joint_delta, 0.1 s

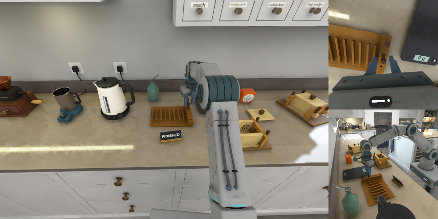R joints -6 46 -2 65 1 70 -17, 697 56 82, 0 0 -100, 36 -93 0, 34. Torso joints 523. Base. Camera 8 156 623, 75 6 -65, 7 -100 0

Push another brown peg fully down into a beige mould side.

R500500500500500500500466 B500500500
